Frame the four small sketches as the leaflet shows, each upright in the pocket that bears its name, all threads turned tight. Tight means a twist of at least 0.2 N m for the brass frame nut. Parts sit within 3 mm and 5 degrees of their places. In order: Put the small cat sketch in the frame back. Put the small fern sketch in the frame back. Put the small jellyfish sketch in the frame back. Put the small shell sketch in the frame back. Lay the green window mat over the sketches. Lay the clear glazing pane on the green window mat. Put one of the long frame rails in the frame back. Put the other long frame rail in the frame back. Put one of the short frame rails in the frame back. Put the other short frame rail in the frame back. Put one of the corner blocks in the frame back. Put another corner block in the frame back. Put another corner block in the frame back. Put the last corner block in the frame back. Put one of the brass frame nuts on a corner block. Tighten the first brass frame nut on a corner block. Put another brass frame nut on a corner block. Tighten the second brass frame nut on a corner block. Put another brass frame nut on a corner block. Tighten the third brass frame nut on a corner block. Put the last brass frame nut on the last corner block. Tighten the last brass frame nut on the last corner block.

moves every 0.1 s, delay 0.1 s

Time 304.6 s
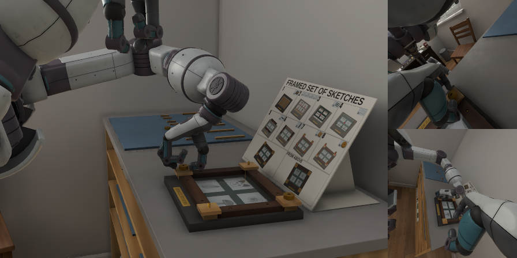C514 R476512419500600500537500593016t524532633i526584635m508555593e433545334 L491596520498600500600502502017t524468633i526416635m509446592e457525606

L502497502499444500500e471497542
L501499502499444500500e466496546
L501499502498444500500e462489544
L501500503498444499500e458481541
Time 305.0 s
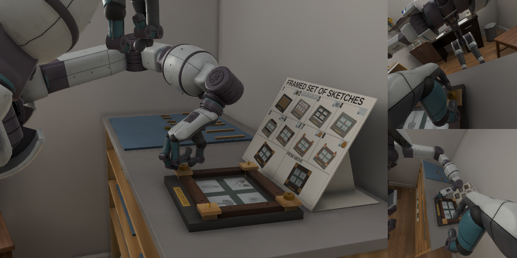C514 R476512419500600500537500593016t524532633i526584635m508555593e432545334 L492596520498600500567501574017t524468633i526416635m509446592e444521623

L501499503498444499500e456472535
L500498502498448499500
L499498502498457498500e467457510
L499499501498464498500e474449496
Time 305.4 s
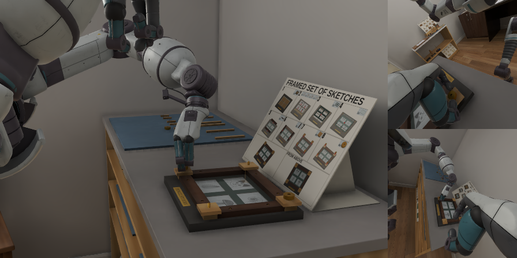C514 R476512420500600500537500593016t524532633i526584635m508555593e432545334 L493596521499600499495501600017t524468633i526416635m509446592e429506631

L500500501499468499500
L499500501499476499500e485457484
L499499501500483499500e490469485
L499500501500486499500
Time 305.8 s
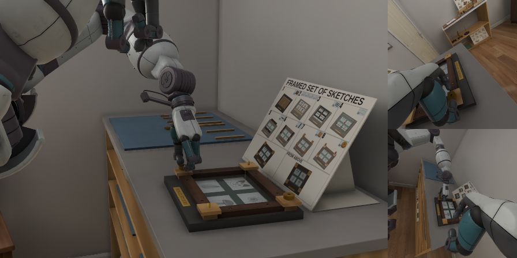C514 R476512419500600500537500593016t524532633i526584635m508555593e432545334 L493596521500600498455502589017t524468633i526416635m509446592e423488625

L500500501500487499500e494465476
L500499500500487499500e495471478
L499500501500487500500e496481485
L499500501500487500500e496490493
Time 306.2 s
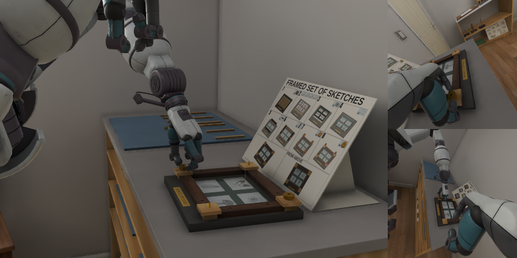C514 R476512419500600500537500593016t524532633i526584635m508555593e432545334 L492596521500600498438502579017t524468633i526416635m509446592e421476617

L500500501500486500500e498496498
L500500501501484500500e500507507
L499500500501480500500e503523520
L500500500500478499500e506534526
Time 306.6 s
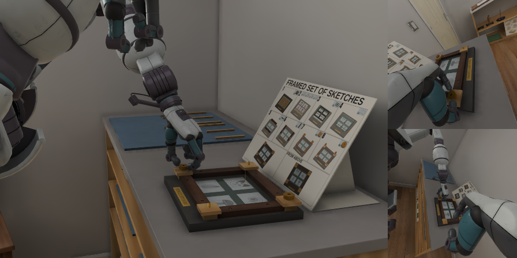C514 R476512419500600500537500593016t524532633i526584635m508555593e432545334 L492596521500600498422501563017t524468633i526416635m509446592e421480620

L501499501500477499500e508536524
L500500501500476499500e511533516
L499500500500470500500
L499500499501462500500
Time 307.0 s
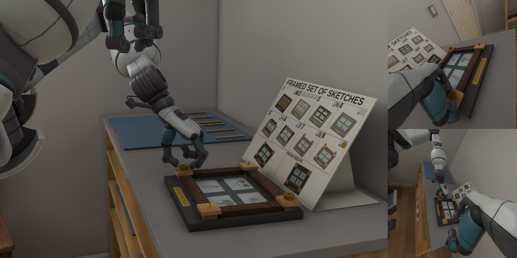C514 R476512420500600500537500593016t524532633i526584635m508555593e432545334 L492596522501600498405501531017t524468633i526416635m509446592e425492626

L498500499501455500500e530490463
L497501499501450500500e534485450
L498500499502446500500e537485441
L498501498502446501500e542510450
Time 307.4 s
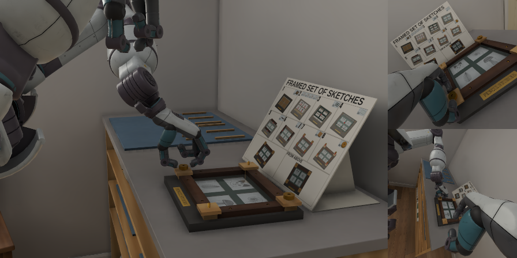C514 R476512419500600500537500593016t524532633i526584635m508555593e432545334 L491596522501600498407500464017t524468633i526416635m509446592e438488609

L498501497502446501500e544534467
L498503499502445502500
L498504499502448502500t500498500i500503500
L497504497502456502500t500495500i501506500
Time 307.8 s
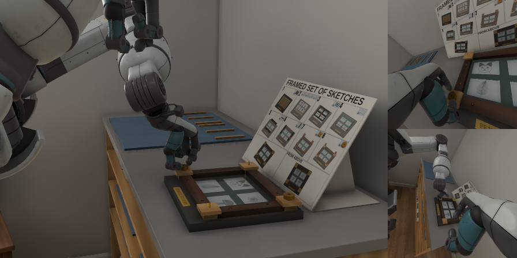C514 R476512420500600500537500593016t524532633i526584635m508555593e432545334 L491596522501600499462499407017t524468633i526416635m509446592e453499596

L497503496502467502500t500491500i501509500
L499503498502482502500t500493500i501505500
L499503500t500503499i500501499
L499503500t501500498i501504498m500500498
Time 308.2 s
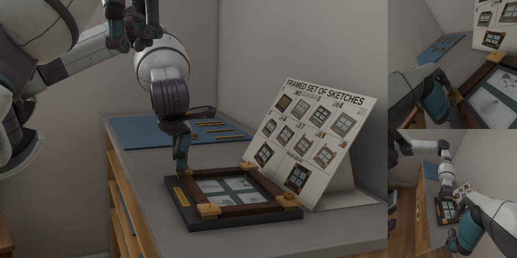C514 R476512419500600500537500593016t524532633i526584635m508555593e432545334 L491597521500600501501501400009t524463634i526421636m509446592e457502591

Lt501496497i501506497m500501496
Lt501493497i501507497
Lt501492498i501508497m500500496
L500501500500504500500t501493498m500500496e498496501
